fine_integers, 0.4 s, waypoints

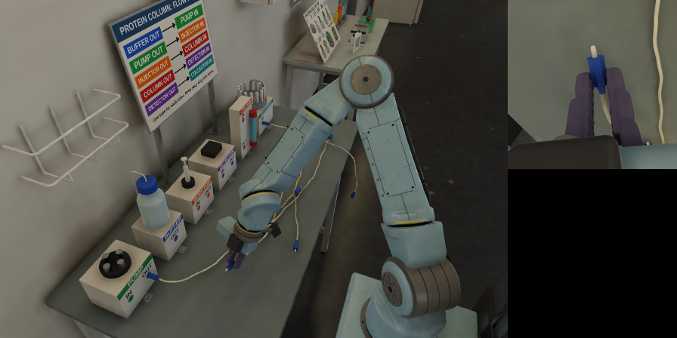R 452 27 79, 20 32 -93, 92 -37 7, 12. Base. Camera 192 491 821, 31 -70 -64, -92 -39 -2
45212,2660,7870,-24241,-16584,-5300,1193,0,0,0

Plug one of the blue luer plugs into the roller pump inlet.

49948,8256,7837,-27451,-11007,-5346,0,-1,-1,3
